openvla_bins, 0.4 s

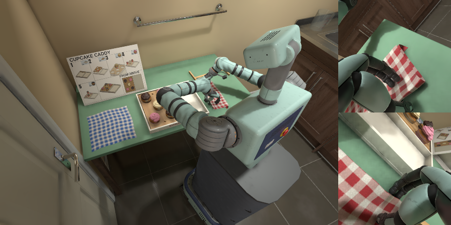R 239 -174 1293, -2 62 78, -96 20 -19, 36, tips 13 15 104, 18 64 105, 3 64 105. L 282 -59 1200, -1 62 78, -96 22 -19, 36, tips 13 -15 104, 18 -63 105, 3 -63 105. Base. Camera 1717, 2 -62 -78

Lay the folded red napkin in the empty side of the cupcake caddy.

128 123 122 128 129 129 116 128 128 128 128 128 128 128 128 128 129 122 122 129 130 130 115 128 128 128 128 128 128 128 128 128 128 128 128
